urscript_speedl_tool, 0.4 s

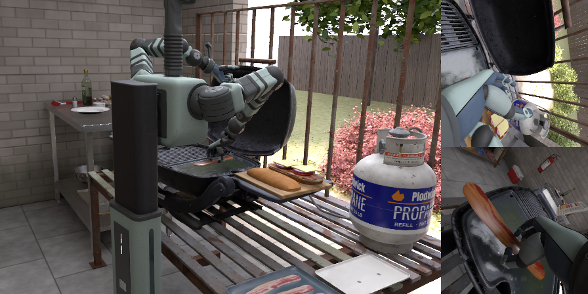R -11 493 1745, -1 100 0, -78 0 63, 17, tips 14 18 90, 14 59 91, 5 37 54, -8 35 49. L 74 114 1813, 99 -1 -10, -8 -77 -64, 39, tips 12 -4 104, 13 -74 105, 6 -37 62, -8 -34 55. Base. Camera 772, 1 24 97, 100 -2 0

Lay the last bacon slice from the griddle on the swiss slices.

speedl(in_tool([-0.008, -0.033, -0.193, 0.00, 0.00, 0.17]), a=5) # right
rq_move(247) # right
set_thumb([0.000, 0.000, 0.000]) # right
set_index([0.000, 0.000, 0.000]) # right
set_middle([0.000, 0.000, 0.000]) # right
set_ring([0.000, 0.000, 0.000]) # right
speedl(in_tool([0.000, 0.000, 0.000, 0.00, 0.00, 0.00]), a=5) # left
rq_move(131) # left
set_thumb([0.000, 0.000, 0.000]) # left
set_index([0.000, 0.000, 0.000]) # left
set_middle([0.000, 0.000, 0.000]) # left
set_ring([0.000, 0.000, 0.000]) # left
set_base([0.000, 0.000, 0.000])
